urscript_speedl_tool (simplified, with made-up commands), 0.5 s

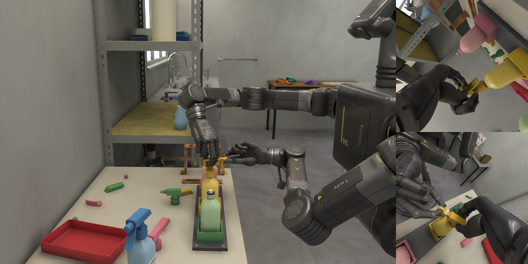R 36 371 1010, -1 100 1, 44 1 -90, 12, tips 15 33 124, 25 60 126, 7 60 125, -10 42 56, -22 42 51. L 99 378 1038, -90 -2 -43, 43 0 -90, 6, tips 15 -38 124, 23 -59 125, 6 -60 125, -10 -42 57, -22 -42 52. Base. Camera 564, 0 26 97, 100 0 0

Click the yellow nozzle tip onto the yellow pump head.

right: speedl(in_tool([0.000, 0.000, 0.000, 0.00, 0.00, 0.00]), a=5)
right: rq_move(254)
right: set_thumb([0.000, 0.000, 0.000])
right: set_index([0.000, 0.000, 0.000])
right: set_middle([0.000, 0.000, 0.000])
right: set_ring([0.000, 0.000, 0.000])
right: set_little([0.000, 0.000, 0.000])
left: speedl(in_tool([0.001, 0.001, 0.006, -0.01, 0.00, 0.00]), a=5)
left: rq_move(255)
left: set_thumb([0.000, 0.000, 0.000])
left: set_index([0.000, 0.000, 0.000])
left: set_middle([0.000, 0.000, 0.000])
left: set_ring([0.000, 0.000, 0.000])
left: set_little([0.000, 0.000, 0.000])
set_base([0.000, 0.000, 0.000])
